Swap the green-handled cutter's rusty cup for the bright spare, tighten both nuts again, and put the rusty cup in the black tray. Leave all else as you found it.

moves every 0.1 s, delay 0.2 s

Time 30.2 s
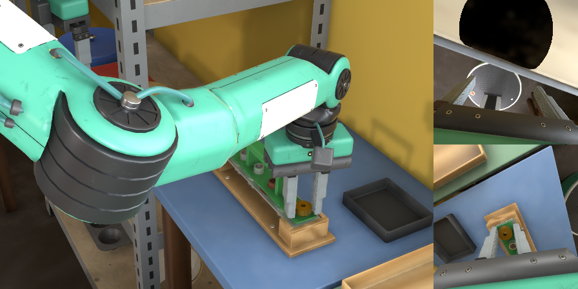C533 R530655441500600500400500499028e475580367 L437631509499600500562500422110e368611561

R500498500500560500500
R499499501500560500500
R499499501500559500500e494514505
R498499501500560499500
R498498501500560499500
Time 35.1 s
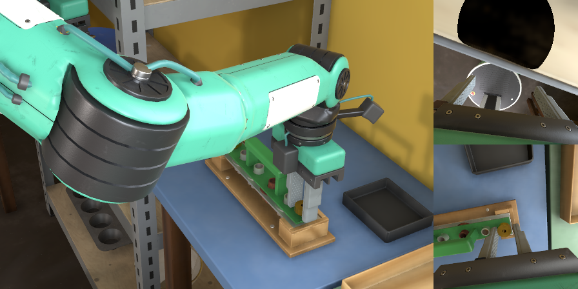C533 R530655441500600500541500409029e478573367 L436631509499600500562500422110e369611561

R500498500500557500500
R499498500500557500500
R499499500500556500500e496510502
R499499500500557499500
R498499500500558499500
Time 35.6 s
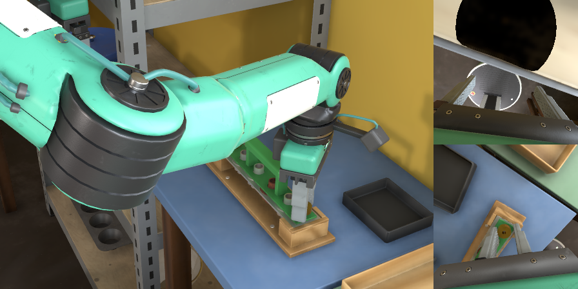C533 R530655442500600500447500416029e477576367 L437631509499600500562500422110e369611561

R498498500501556500500
R499498500501557500500
R499499500500557500500
R498499501500553500500e495512504
R498499501500534500500
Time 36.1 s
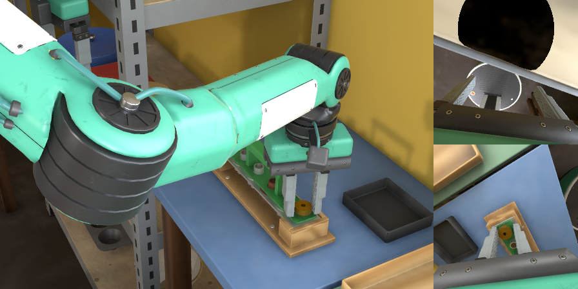C533 R530655441500600500400500504029e475580367 L437631509499600500562500422110e369611561

R499498500500512499488
R499498500500502499500
hold
hold
hold
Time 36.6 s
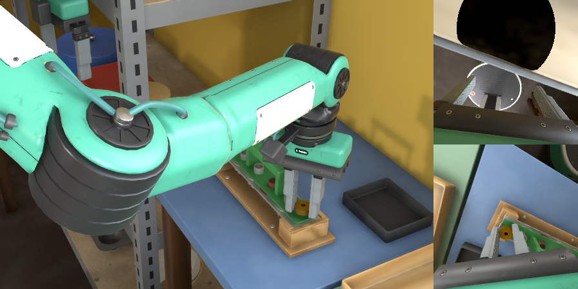C533 R530655441500600500410500544024e474582368 L437631509499600500562500422110e368611561

R499499500500500500490
hold
hold
R499499500500476500500
R499499500500453500500
R499499500500444500500
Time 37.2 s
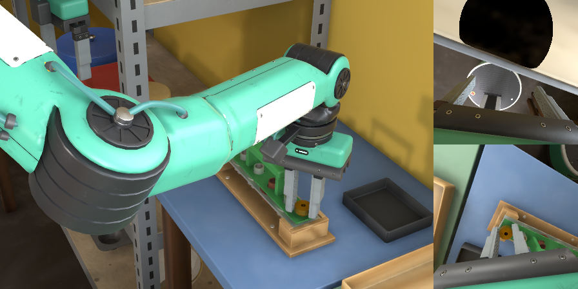C533 R530655441500600500405500532024e475581368 L436631509499600500562500422110e368611561

R498499500500444500500
R498499500500443500500
R497499500499443500500
R497499500499443500500
R496499499499442500500
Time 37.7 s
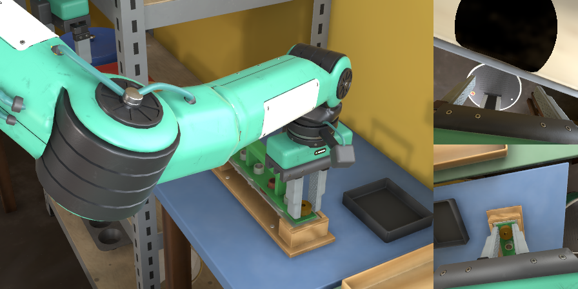C533 R531655442500600500424500435024e477577367 L437631509499600500562500422110e368611561

R496499499499443500500
R496499498499443500500
R496499498498443501500 L498499500
R495499497498446501500
R496498497498466501500
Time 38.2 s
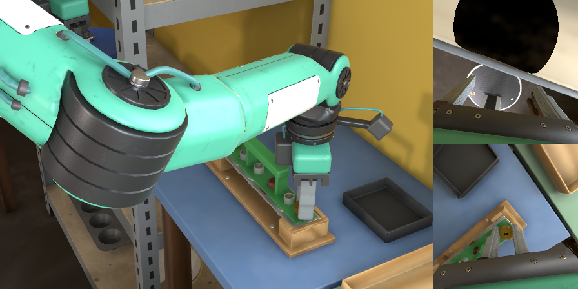C533 R531654442501600501518501402024e478573367 L437631509499600500562500422110e368611561

R496497497498487501500
R496497497499498501500
hold
hold
hold
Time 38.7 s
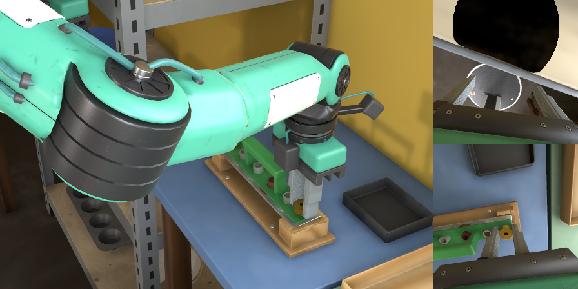C533 R530654442501600501547500412024e478572367 L437631509499600500562500422110e368611561

R498500497
R498502497
hold
R498502497499501500510
R498502497499501500505
hold
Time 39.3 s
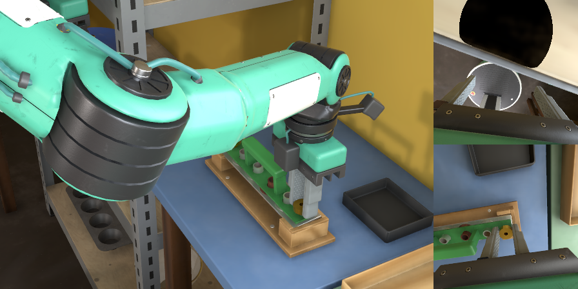C533 R530654442501600501547500412024e479572367 L436631509499600500562500422110e368611561

hold
R499499500500504500500
R499499500500523500500
R499498500500544500500
R499498500500555500500
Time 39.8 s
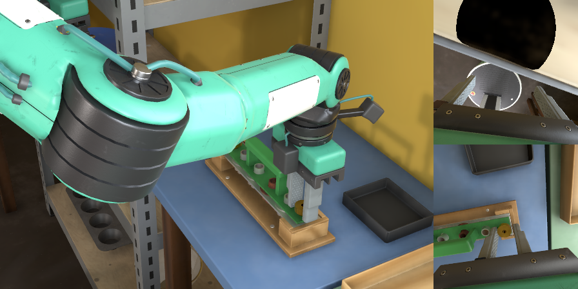C533 R530655441500600500542500409029e478573367 L436631509499600500562500422110e368611561

R499498500500557500500
R499499500500557500500
R499499500501558500500
R499498500501556500500e496510502
R499498499500557500500
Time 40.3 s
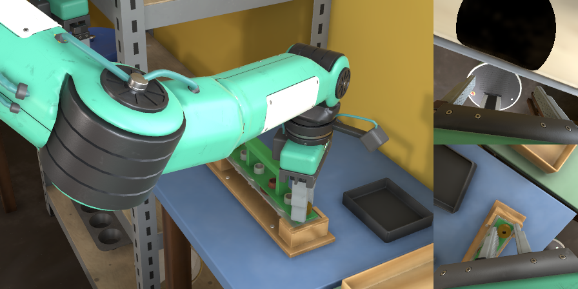C533 R530655442500600500446500416029e477576367 L436631509499600500562500422110e368611561

R499499500500558500500
R499499500500557500500
R498498501500556500500
R498498501500553500500
R499499501500534499500
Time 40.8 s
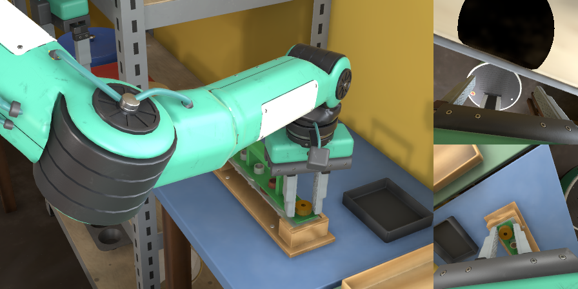C533 R530655441500600500400500504029e475580367 L436631509499600500562500422110e368611561

R499499500500513499488
hold
hold
hold
hold
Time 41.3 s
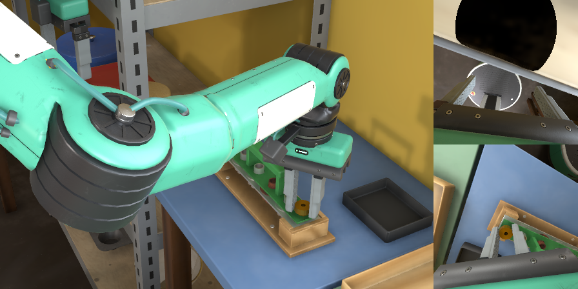C533 R530655441500600500410500544024e475581368 L437631509499600500562500422110e368611561

hold
R499498500500477500490
R499499499500454500500
R498499499499444500500
R498499499499444500500
R498499499499443500500
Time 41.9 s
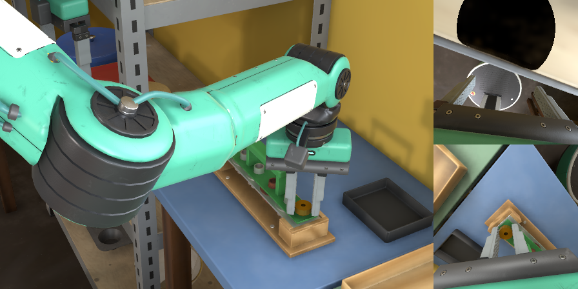C533 R530655441500600500400500491024e476579367 L436631509499600500562500422110e368611561

R497499499499443500500
R497499499499443500500
R497499499499443500500
R496499498498443500500
R496499498498443500500
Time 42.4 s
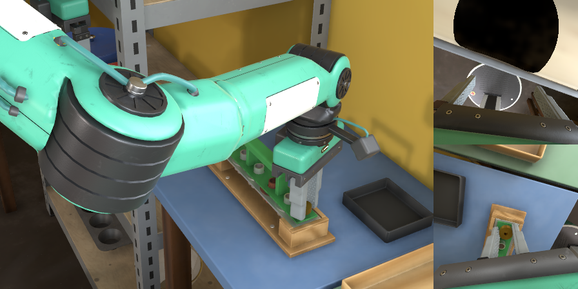C533 R531655442501600501457501410024e477575367 L437631509499600500562500422110e368611561

R496498497498443501500
R496498497498447501500
R496497497498467501500
R497497496498487501500
R497497496
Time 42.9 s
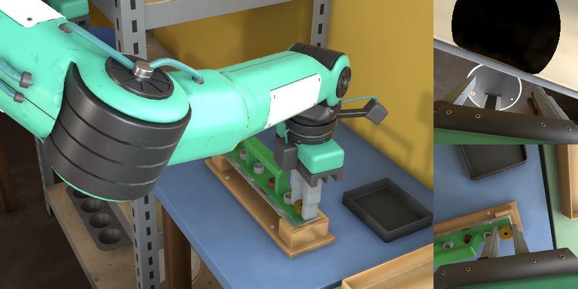C533 R531654442501600501545501410024e479572367 L437631510499600500562500422110e368611561

hold
hold
R498499497
R498501497
hold
R498501497499501500510
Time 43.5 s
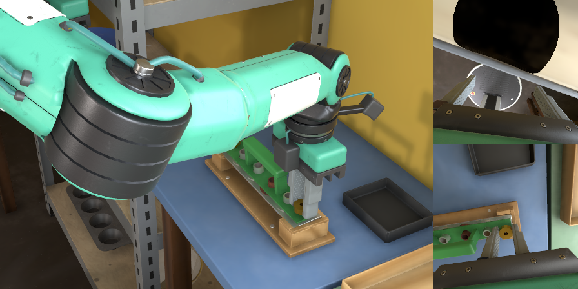C533 R530654442500600501547500412024e479572367 L436631509499600500562500422110e368611561

R498501497499501500505
R498499499500505500500
R499498500500524500500
R499498499500544500500
R500499499500555500500e497510502
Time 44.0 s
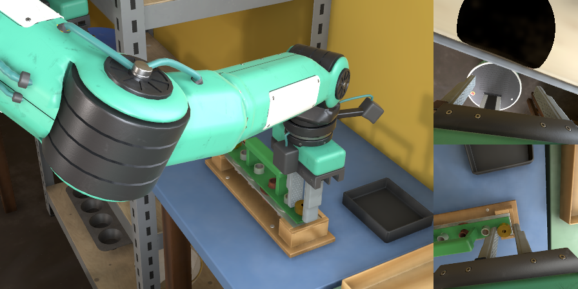C533 R530655441500600500541500409029e478572367 L437631509499600500562500422110e368611561

R500499500500557500500
R500499500500558500500
R499498500500557500500
R499498500500558500500
R499498500501557500500
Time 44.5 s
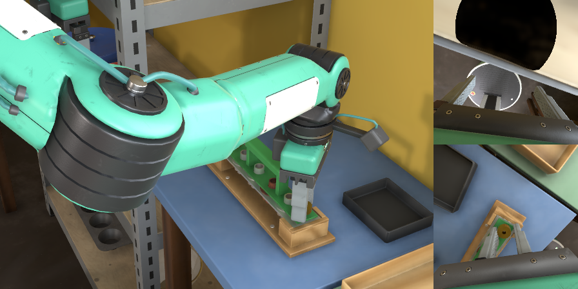C533 R530655441500600500446500416029e477576367 L437631509499600500562500422110e369611561

R498499500501557500500
R498499500500557500500
R499499501500557500500e496511504
R499498501500553500500
R498499500500533500500
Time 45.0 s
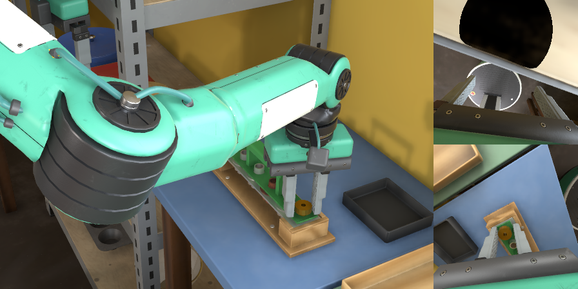C533 R530655441500600500400500504029e475580367 L436631509499600500562500422110e368611561

R499498500500513499488
hold
hold
hold
hold
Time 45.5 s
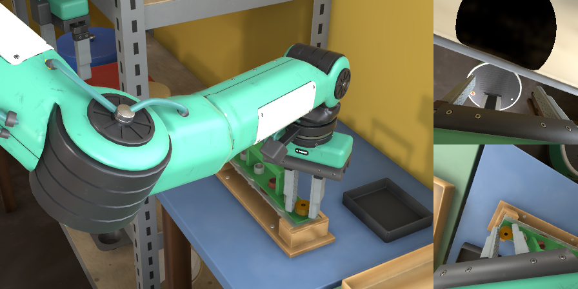C533 R530655441500600500410500543024e474581367 L436631509499600500562500422110e368611561

R499498500500500500490
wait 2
R498498500500477499500
R498499500500454499500
R499499500499444500500
R498499500499444500500
R498499500499443500500
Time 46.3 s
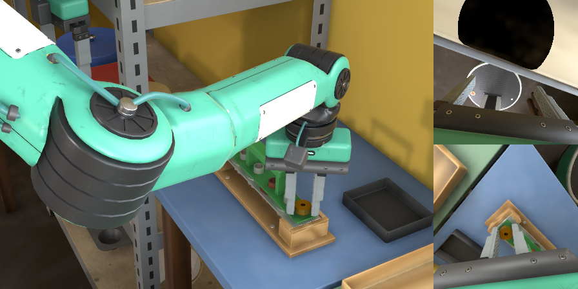C533 R530655441500600500400500492024e476579367 L436631509499600500562500422110e368611561

R497499499499442500500
R497499499499443500500
R496499499499443500500
R496499498499443500500
R496499498499443501500
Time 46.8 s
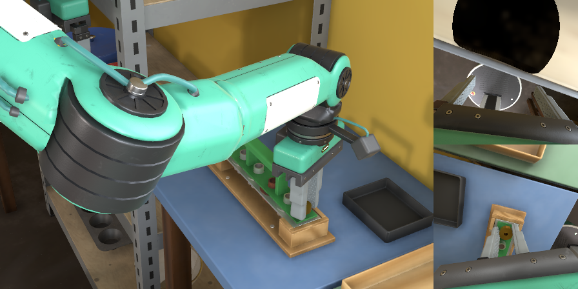C533 R531654442501600501457501410024e477575367 L437631509499600500562500422110e368611561

R495499497498443501500
R495498497498447501500
R496498496498466501500
R497497496498487501500
hold
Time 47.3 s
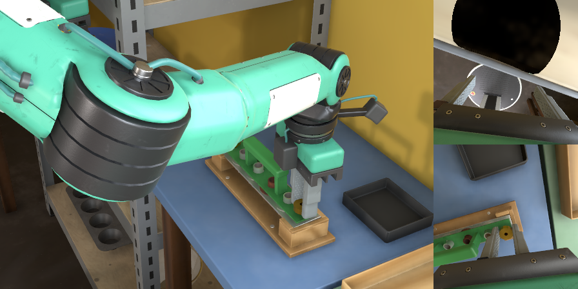C533 R531654442501600501545501411024e479572367 L437631510499600500562500422110e368611561

hold
hold
R498496497
R498493497
R498490497
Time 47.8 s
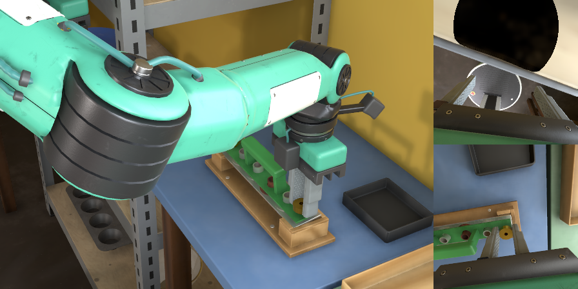C533 R530653442500600501547501412024e479572367 L437631509499600500562500422110e368611561

R498488497499504500500
R497490493500520500500
R496494491501538500500
R494499485500549500500
R492504481500554500500
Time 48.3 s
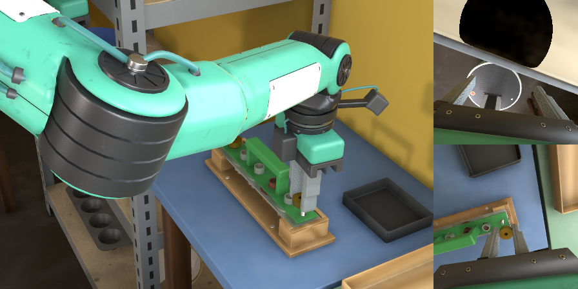C533 R530649439500600500521500402024e478570364 L436631509499600500562500422110e368611561

R491508477501557500500
R490510473501559500500
R490513472500560500500
R491515475500559500500
R493517479500559500500
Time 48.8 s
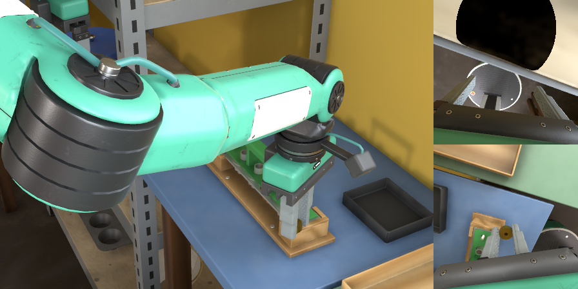C533 R525654427500600500426500433024e473566355 L436631509499600500562500422110e368611561

R494516484500557500500e492507494
R496513491500553500500
R497511495500547499500
R499509499500528499500
R498509500
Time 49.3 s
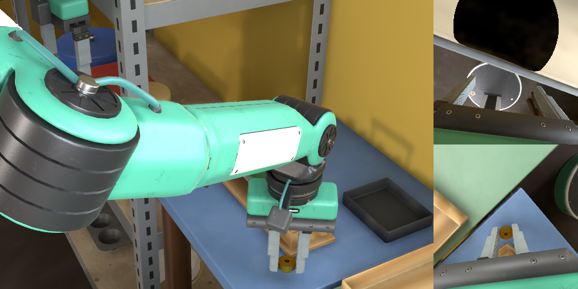C533 R523663419500600500403500525024e469569352 L436631509499600500562500422110e368611561

R499506500
R499504500500500500500
hold
R498500500500500500512
hold
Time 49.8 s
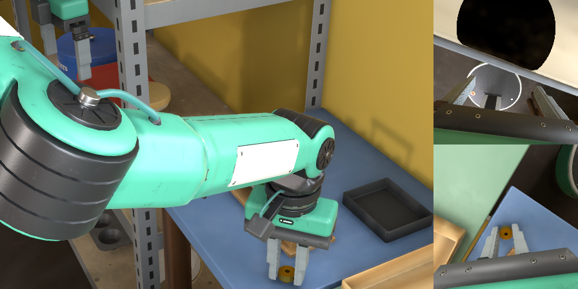C533 R523666419500600500406500534024e469571353 L436631509499600500562500422110e368611561

hold
hold
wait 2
R499493500500505500500
R499485500500511500500
R498475502500520499500
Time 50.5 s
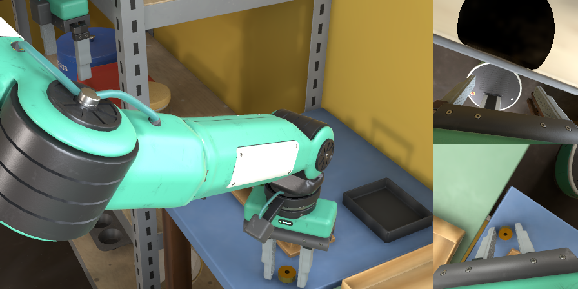C533 R523666419500600500406500534036e469570353 L436631509499600500562500422110e368611561

R497466506501528499497
R495457515501536500500
R492453525500542501500
R489458536500547501500
R487465545500552501500
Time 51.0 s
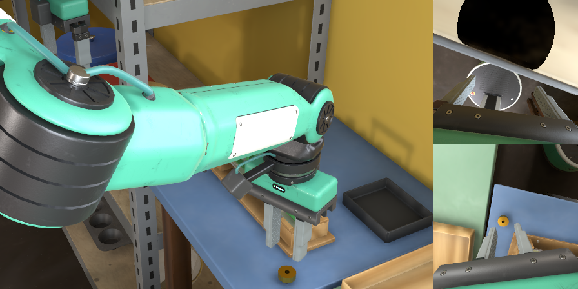C533 R522650423501600500433500574033e470565351 L436631509499600500562500422110e368611561

R486475552500555500500
R485483556500556500496
R485492557500555500500
R485499558501554500500
R485507556501550500500
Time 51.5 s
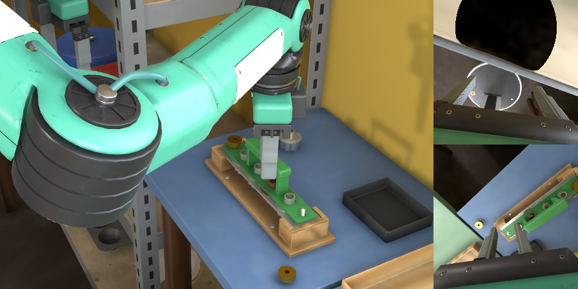C533 R516636449500600500524500597029e475579367 L437631509499600500562500422110e368611561

R485513556500547500500
R486519553500540500500
R487524549500533500500
R490524537500524499500
R493519525500516499500
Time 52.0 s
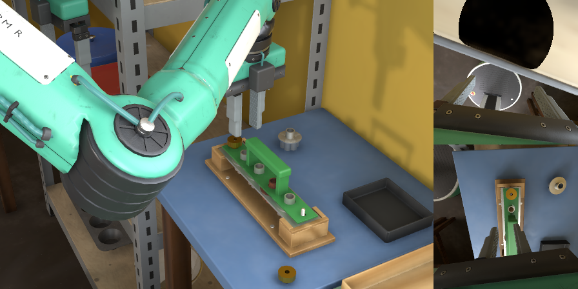C533 R509642478500600500588500548029e475598393 L437631509499600500562500422110e369611561

R496510512
R498503504501502500500
R499499500
hold
R499499500500502500500
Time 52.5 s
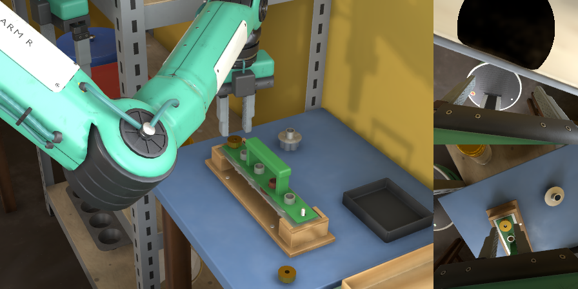C533 R507649487500600500595500530029e473602399 L436631509499600500562500422110e369611561

R498503501500511500500
R498508501500519500500
R498511500500515499500
R499511499500507499500
R499508500
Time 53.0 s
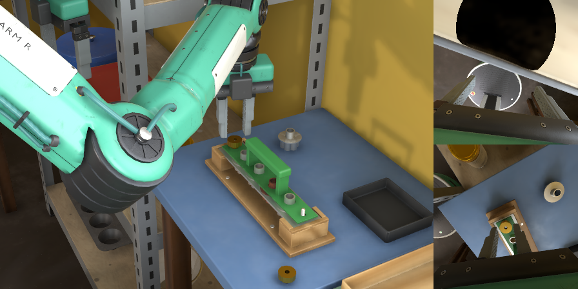C533 R507651487500600500599500512029e471604400 L436631509499600500562500422110e369611561

R499505500500500500500
hold
R498500500500499500488
hold
R499499500
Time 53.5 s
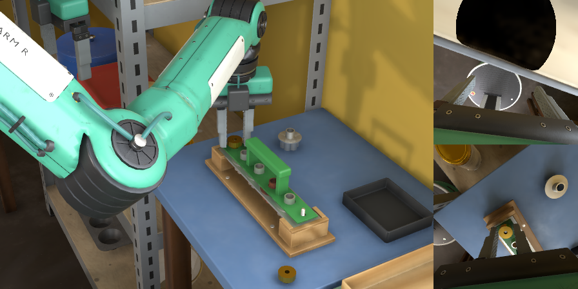C533 R507655487500600500600500510029e470605400 L436631509499600500562500422110e369611561

hold
hold
R499499500500500500493
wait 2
R499499500500476500500
R499499500499451500500
R499499500499440500500
